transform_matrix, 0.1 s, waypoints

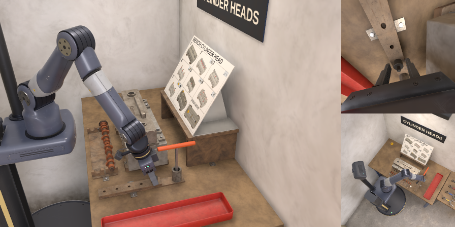R 442 -353 11, 28 0 -96, 1 100 0, 42. Base. Camera 261 -1239 793, 24 84 -49, 96 -28 -1
matrix: -0.960 0.006 0.279 0.442 0.005 1.000 -0.002 -0.353 -0.279 -0.001 -0.960 0.011; gripper: 0.042
base: 0.000 0.000 0.000

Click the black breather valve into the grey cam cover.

matrix: -0.963 0.006 0.270 0.442 0.007 1.000 0.004 -0.353 -0.270 0.006 -0.963 0.011; gripper: 0.012
base: 0.000 0.001 0.000
